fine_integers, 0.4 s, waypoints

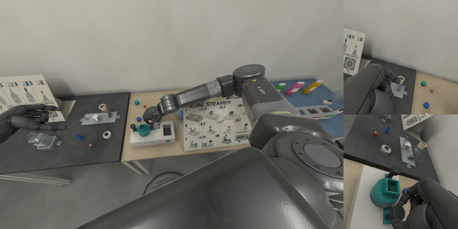R 412 -57 126, -1 0 -100, 68 74 -1, 10, tips 13 30 124, 17 65 125, 7 44 63, -10 42 56, -22 41 51. L 405 238 369, 18 -69 -70, -97 -25 0, 54, tips 16 0 125, 15 -93 126, 6 -44 74, -10 -40 66, -22 -39 59. Base. Head -23 54. Camera 61 -28 690, 53 -23 -81, -39 -92 0
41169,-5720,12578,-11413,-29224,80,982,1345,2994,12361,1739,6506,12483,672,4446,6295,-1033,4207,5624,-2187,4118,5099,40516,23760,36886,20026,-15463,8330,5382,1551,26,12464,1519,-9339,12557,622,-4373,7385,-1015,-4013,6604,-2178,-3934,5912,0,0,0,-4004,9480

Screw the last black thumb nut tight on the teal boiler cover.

41222,-5662,12645,-20203,-24074,16,0,2185,6183,10964,2063,3452,11100,674,4457,6286,-970,4139,5704,-2170,4173,5086,40469,23799,36893,20029,-15497,8358,5423,1552,52,12460,1518,-9322,12559,623,-4374,7395,-1021,-4007,6550,-2157,-3935,5914,-15,15,3,-4004,9467
